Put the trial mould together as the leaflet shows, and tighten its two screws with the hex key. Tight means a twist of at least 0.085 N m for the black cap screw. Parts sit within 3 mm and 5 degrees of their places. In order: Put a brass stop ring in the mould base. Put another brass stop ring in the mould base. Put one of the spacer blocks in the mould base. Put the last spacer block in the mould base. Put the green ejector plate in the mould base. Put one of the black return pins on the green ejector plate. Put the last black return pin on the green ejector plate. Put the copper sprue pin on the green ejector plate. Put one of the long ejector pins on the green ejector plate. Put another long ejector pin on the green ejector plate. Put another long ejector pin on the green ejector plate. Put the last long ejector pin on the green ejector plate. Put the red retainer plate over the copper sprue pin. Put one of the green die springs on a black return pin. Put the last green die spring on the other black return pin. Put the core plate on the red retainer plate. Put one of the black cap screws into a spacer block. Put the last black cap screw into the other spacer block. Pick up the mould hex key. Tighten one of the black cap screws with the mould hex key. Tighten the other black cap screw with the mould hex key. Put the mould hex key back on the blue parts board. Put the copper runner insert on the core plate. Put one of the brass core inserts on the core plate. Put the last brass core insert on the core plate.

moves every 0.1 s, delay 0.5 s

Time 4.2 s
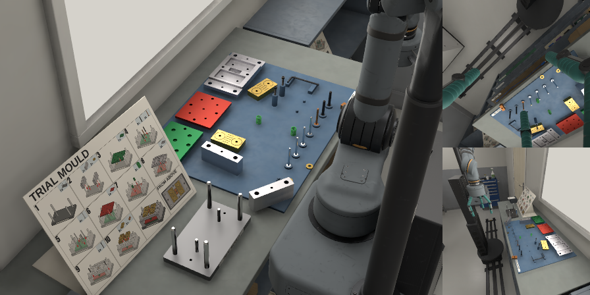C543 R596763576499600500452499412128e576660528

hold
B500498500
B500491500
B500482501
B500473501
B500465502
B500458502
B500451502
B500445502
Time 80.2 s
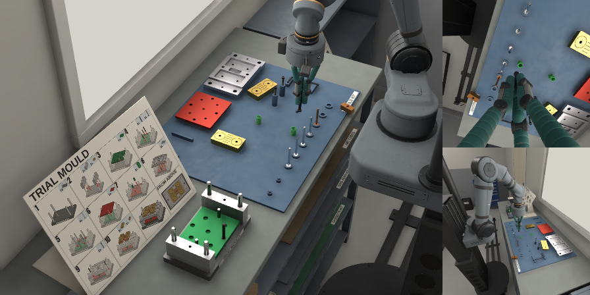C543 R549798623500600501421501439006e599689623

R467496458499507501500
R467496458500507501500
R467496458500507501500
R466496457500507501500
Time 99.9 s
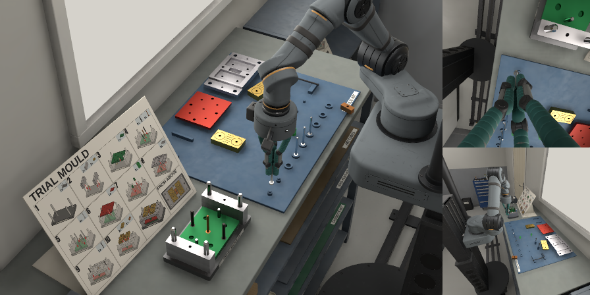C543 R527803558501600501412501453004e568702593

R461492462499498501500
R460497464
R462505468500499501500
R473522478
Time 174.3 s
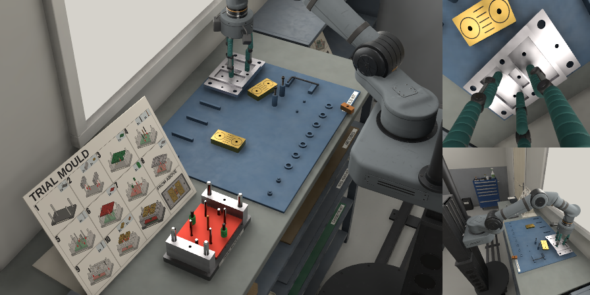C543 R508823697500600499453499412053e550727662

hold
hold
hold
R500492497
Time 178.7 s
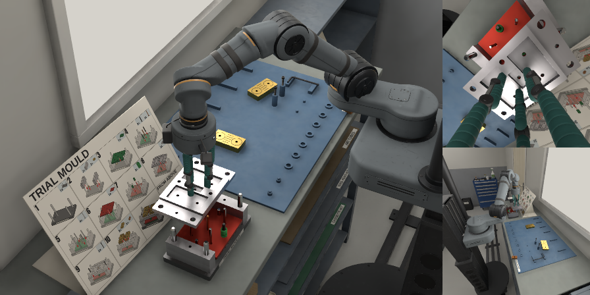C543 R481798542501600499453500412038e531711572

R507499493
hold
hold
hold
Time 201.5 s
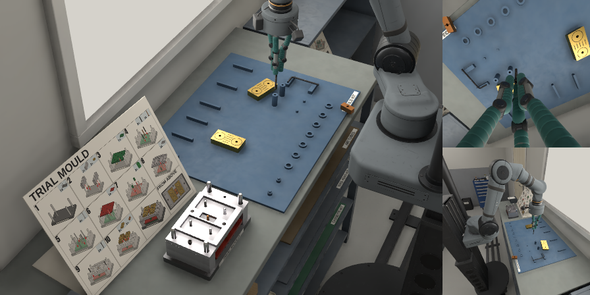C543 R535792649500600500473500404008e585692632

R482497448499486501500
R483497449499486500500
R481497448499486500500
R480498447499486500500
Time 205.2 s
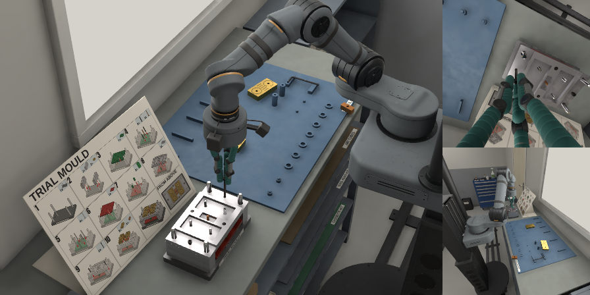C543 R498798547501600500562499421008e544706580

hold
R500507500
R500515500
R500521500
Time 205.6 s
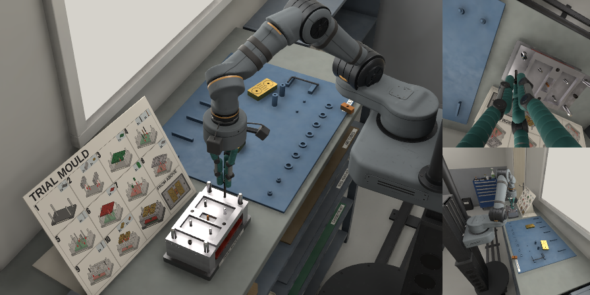C543 R498800547500600499562499421008e544706580

R500522500500500500500e496512498
R500518500
R500511499500500500511
R500505500
hold
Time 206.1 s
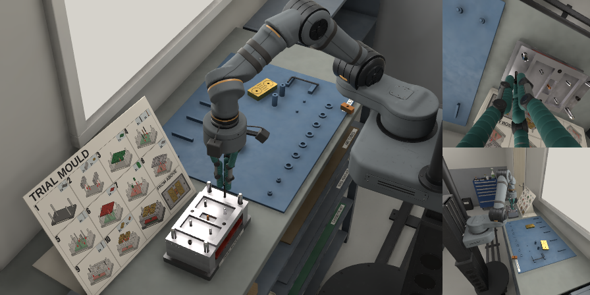C543 R498803547501600500562499421008e543708580

hold
R500500500
hold
hold
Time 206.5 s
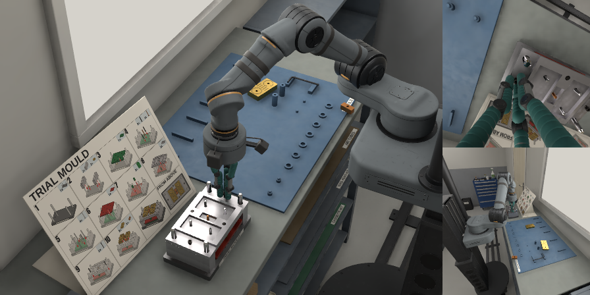C543 R498811547501600500562499421013e541712579

hold
R501493503
R504487509500499499500
R510486523499498497500
R515489535499498495505
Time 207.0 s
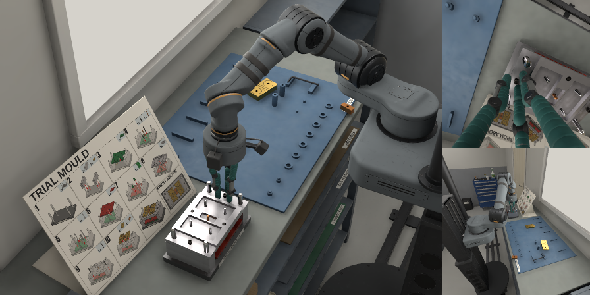C543 R498812547501600500562499421019e541712579

R518494544499498494500
R520499548500497493500
R521503549500496493500
R520504549499496493500
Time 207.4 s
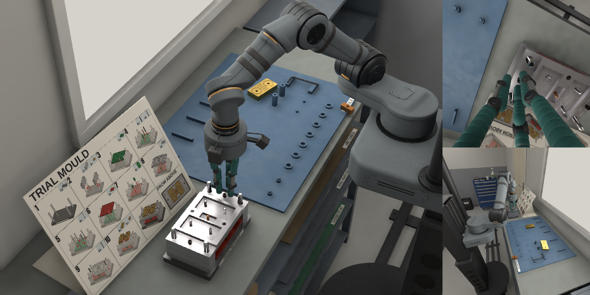C543 R499808550502600500563499422019e542710580

R520504549499497493500
R521504548500497492500
R521505548500497492500
R521505548499497493500
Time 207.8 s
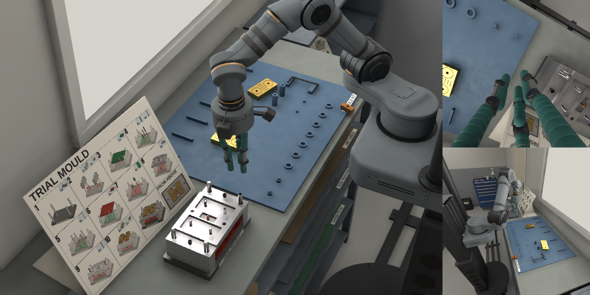C543 R508806570511599498565492425024e547705592

R521504549499497493500e505504527
R520503549499497493500
R520504549499497493500
R520505548500497493500
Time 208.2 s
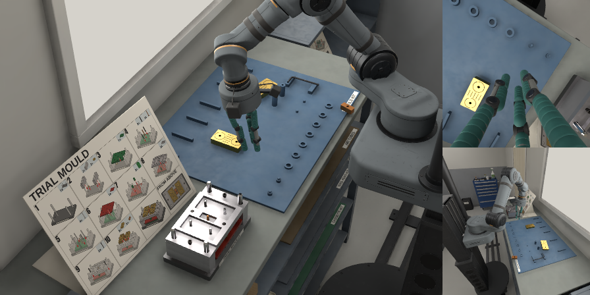C543 R517808591521598497568483428024e550703604

R520504548499497493500
R521504549499497494500
R521504549499497494500
R520504548499497493500
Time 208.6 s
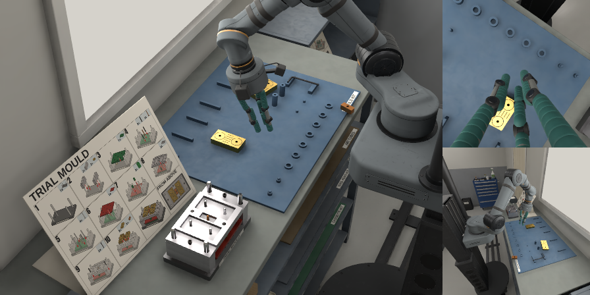C543 R527810613531595496569474432024e552704617

R520504549499497493500
R520504549499497493500
R521504549499497493500
R520504548499497493500
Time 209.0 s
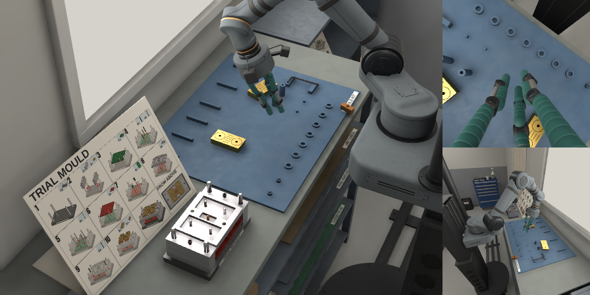C543 R536811634540591495569466436024e552707628

R520504548499497494500
R519505548499497494500
R518507545499497494500e500525527
R516509540499497494500
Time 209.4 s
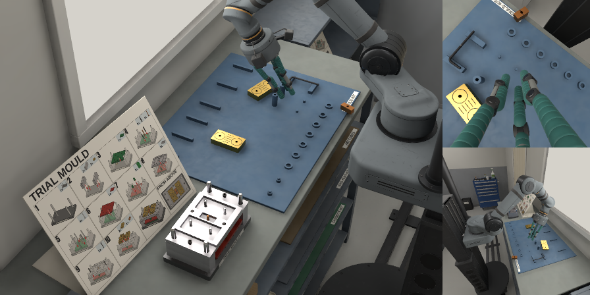C543 R545813656550587493568457440024e552711641

R512510528500498496500
R505510516501498498500
R501506506
hold
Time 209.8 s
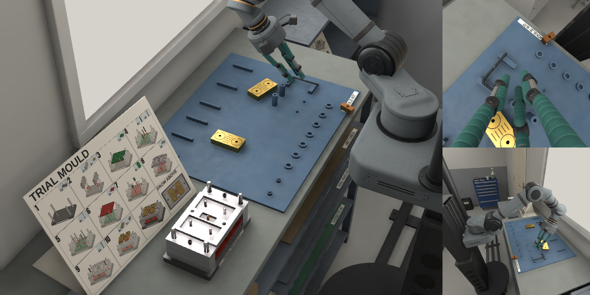C543 R554815677558581492565448445024e551719654

hold
R500507500
R500514500
R500516500
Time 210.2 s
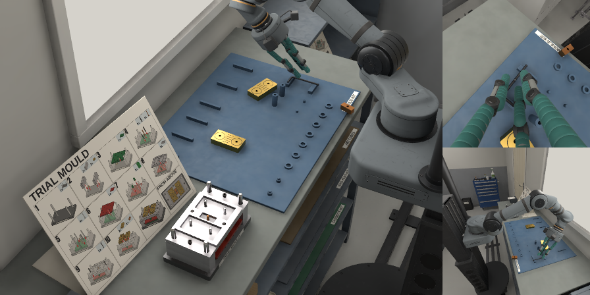C543 R559819688562578493564444447024e551727662

R499515500
R499509500
R500503500
hold
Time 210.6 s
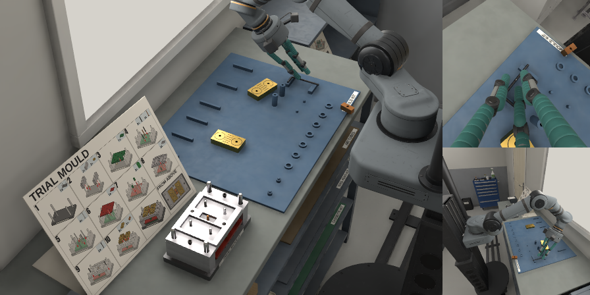C543 R559822688562578493564445447024e551728662

R501501500500501500476
hold
hold
hold
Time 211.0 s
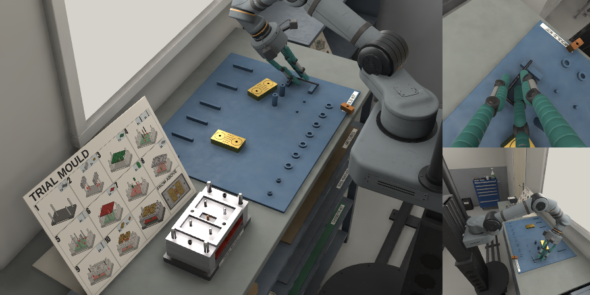C543 R559826687562578494564445447024e549732663

hold
hold
hold
hold
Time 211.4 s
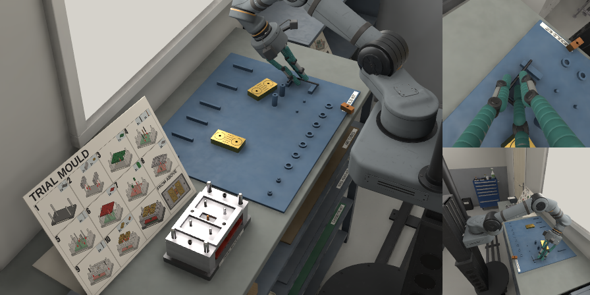C543 R559827688562578493564445447012e550732663

hold
hold
R500492500
R499484500501500501500
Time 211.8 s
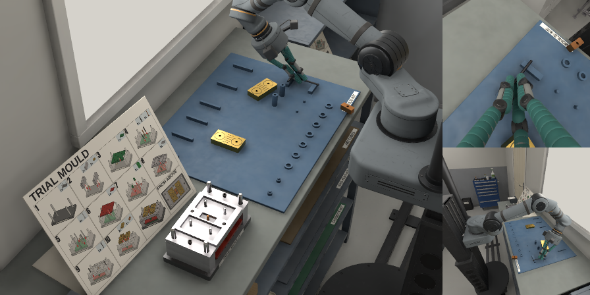C543 R559827688562578493564445447007e549732663

R498478497505502502500
R496476493509505503500
R492479490514508505500
R490485487518511506500
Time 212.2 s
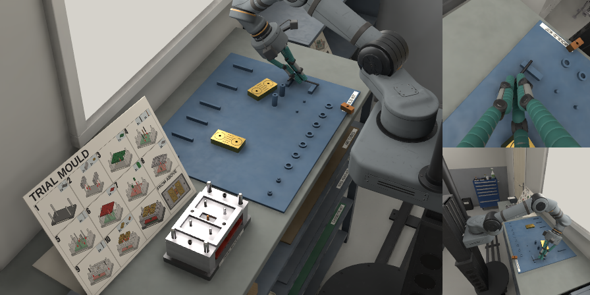C543 R559825687562578493564445447007e550731663

R490489486520512507500
R489490486520513508500
R489490486520513508500
R489491487519513508500
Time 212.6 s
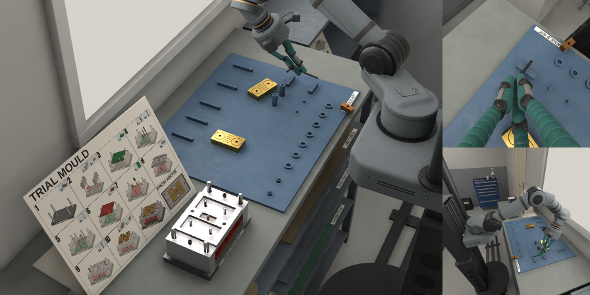C543 R557817686558581499563454438007e552723659

R488491486519513509500
R489492486519513509500
R489492486519513509500e504497479
R489493487519513509500e502498479
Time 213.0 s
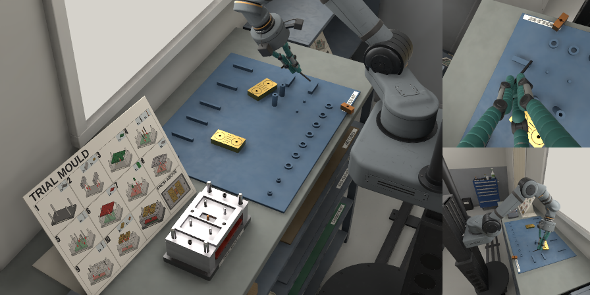C543 R553812680550585515553483417007e557713648

R490494487519513510500e498498479
R488494486519513510500e496500479
R489494485519513510500
R490496486519512511500
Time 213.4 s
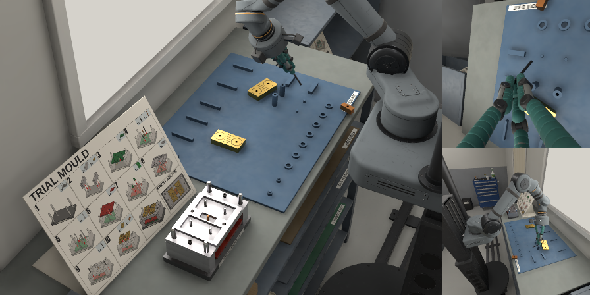C543 R548808674544584532536516408007e559707638

R490496486519511512500
R489496486519511512500
R489497486519511512500
R490499486518511511500
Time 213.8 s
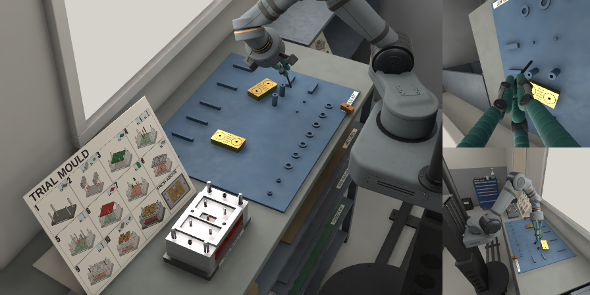C543 R543805668539578548513547413007e558707629

R493504490513508508500
R496509495508504505500
R499508499
hold
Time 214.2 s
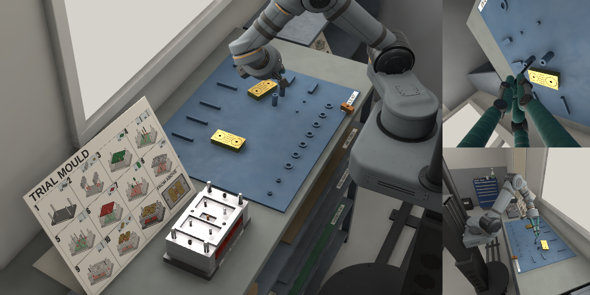C543 R538803662536568564489571430007e554710619

hold
hold
R501500500
R502501502500501499500
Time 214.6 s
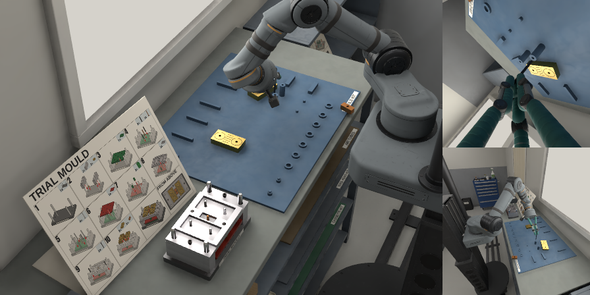C543 R536805658536559572475580446007e548716612

R502502502500502499500
R501504501
R500505500
R500506500
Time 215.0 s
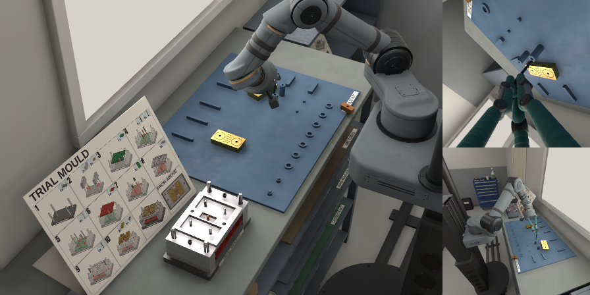C543 R536806658536560572475580446007e547716612

R500505500
R500503500
hold
hold
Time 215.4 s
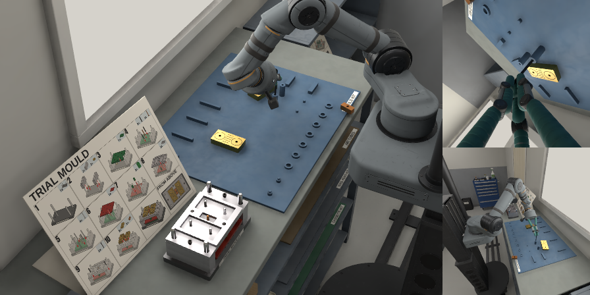C543 R536807659538559571475580446007e546717612

R500506500
R500512500
R499515500
R499516500
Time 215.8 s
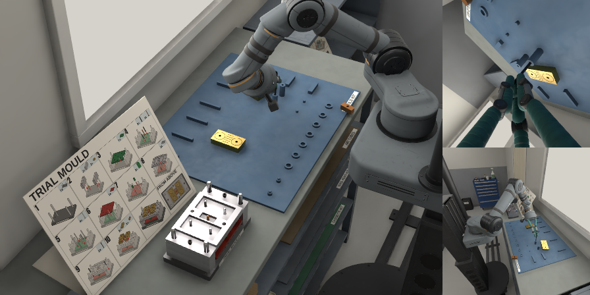C543 R536809659538560571475580446007e546719612

R500513500
R500509500500500500510
R500504500500500500508
hold
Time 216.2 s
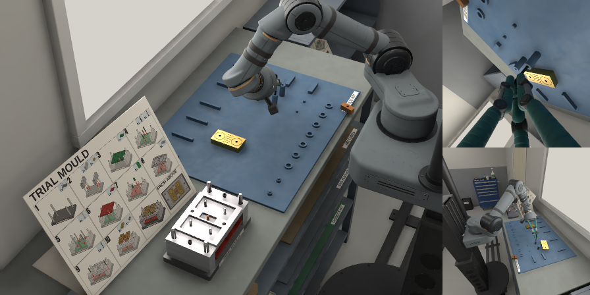C543 R536812659538559571475580446007e544721612

hold
hold
hold
R497499493501500501500
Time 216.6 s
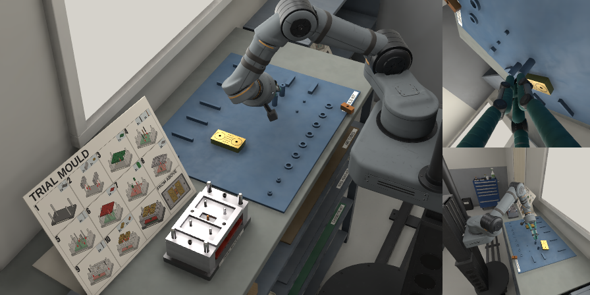C543 R536817659538559571475581447010e542725611

R493497486
R491492482497498501500
R492486482492495502513
R496479489484492504500
R500474496477489504500
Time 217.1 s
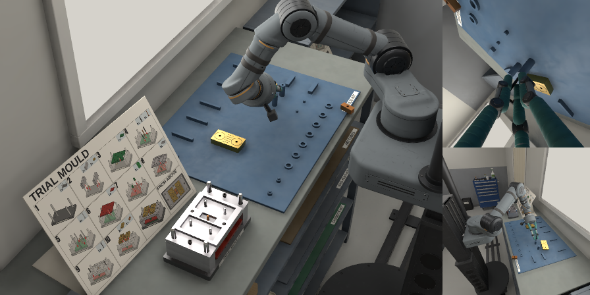C543 R536817659538559571475581446015e542725612

R502475503475488504500
R501481506474487505500
R501489511474488504500
R502496516474488504500
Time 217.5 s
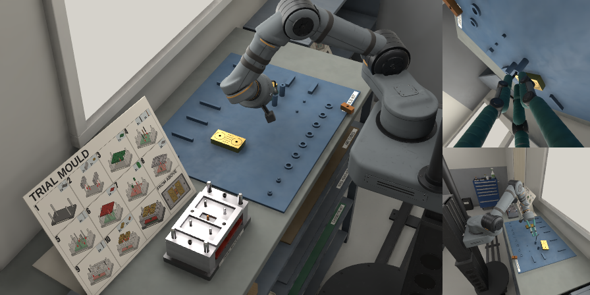C543 R532814652534563570475577442016e544720608

R502500519474488505500
R502500519476488506500e522502534
R502500515481490505500
R501501510487493504500
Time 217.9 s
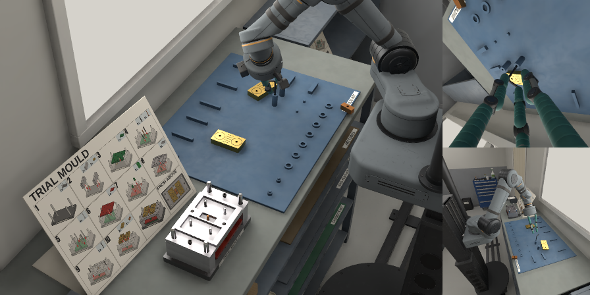C543 R532804652517587546484549414028e566702620

R500501505493497503500
R500500502498499501500
hold
hold
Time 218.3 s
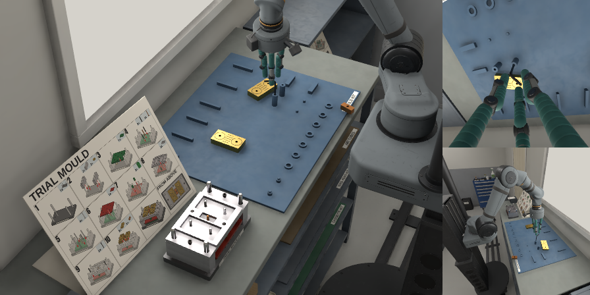C543 R533803659505599512499512401028e578698634

R498506500500501498500
R496512500500502497500
R496518501500501497500
R499521501
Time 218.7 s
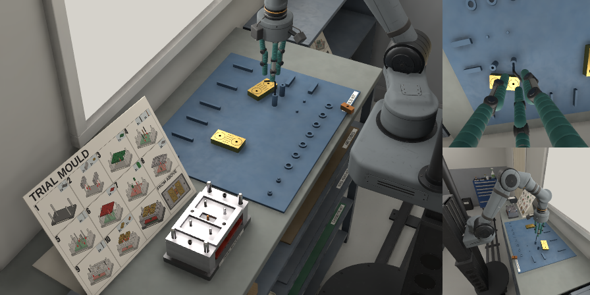C543 R533803662500600500505500400028e581700640

R500518500
R501513499
R501507499
R500502500
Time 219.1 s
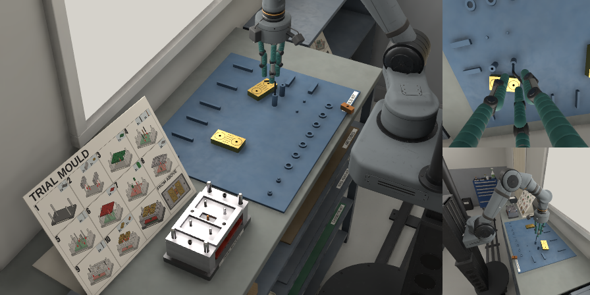C543 R533805662502600500504500400028e578701640

hold
R500500500500500500472
hold
hold
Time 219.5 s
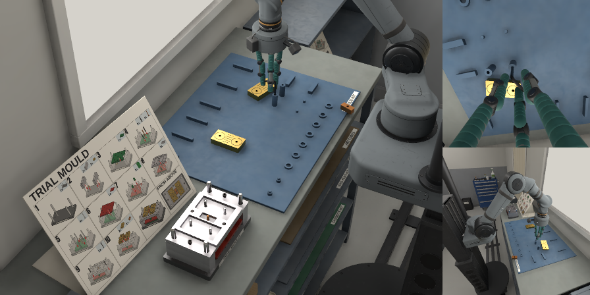C543 R533813662504600500504500400028e574705642

hold
hold
hold
hold
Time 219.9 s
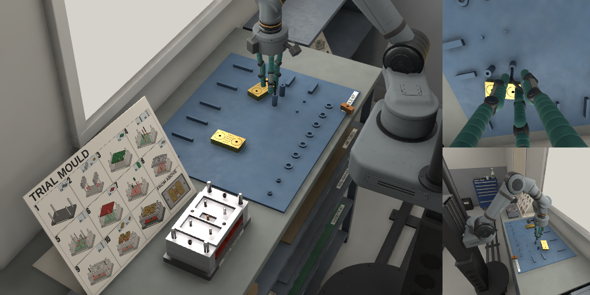C543 R533814662504600500504500400024e574705642

hold
R500500500
hold
hold
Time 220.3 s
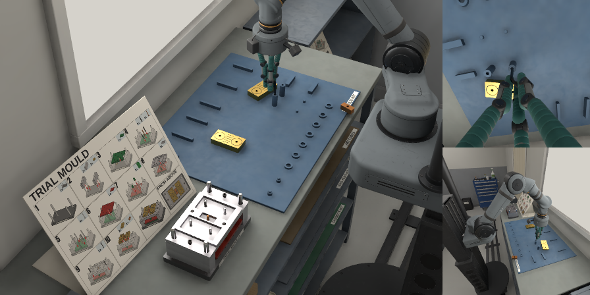C543 R532814662504600500504500400009e574705642

R500492500
R500481500
R500468500
R500460498
R498463491500495499500
R495471482500489499500
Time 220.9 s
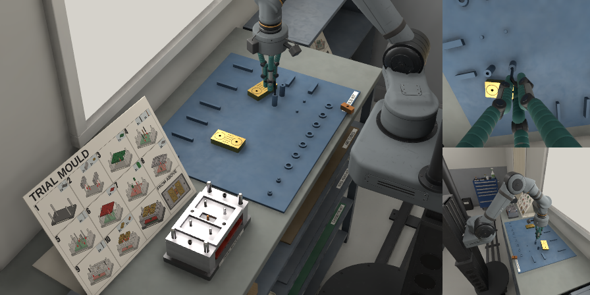C543 R532813662504600500504500400009e574705642

R492482471500482499500
R490490462499477500500
R489494454499473500500
R487495450499470500500
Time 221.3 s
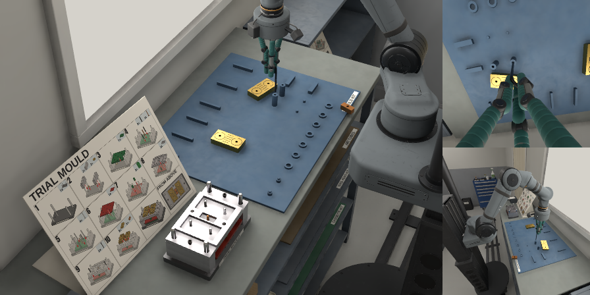C543 R532798661503600500505500400009e578699640

R486495448499468500500
R486495448498468500500
R487496448498469500500
R486496448499469500500
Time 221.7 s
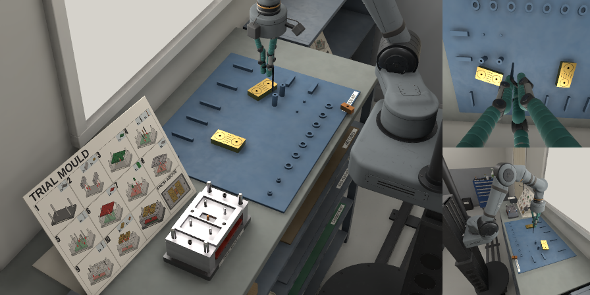C543 R528791647503600501534500406009e580695633

R486496448499468500500e486503480
R486496448499468500500e486505480
R487495448498469501500
R487495448498469501500
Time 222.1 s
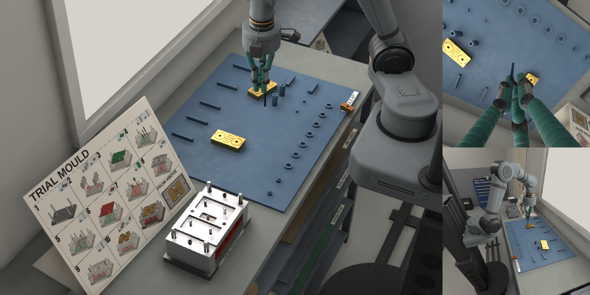C543 R522789624502600501574499433009e577694624

R486496448499469500500
R485496448500469500500
R486496448500469501500
R487496448499468501500
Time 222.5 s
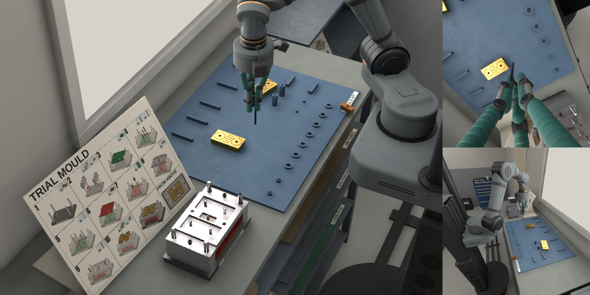C543 R516787601502600501597498476009e571695615

R487496449499468501500
R486497450499469501500
R487499454500472501500
R489501460500476501500
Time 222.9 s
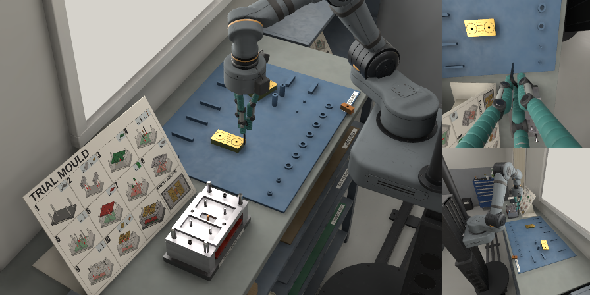C543 R510785578502600501597498525009e562696603

R493505472499483501500
R496507484499490501500
R498505494
hold
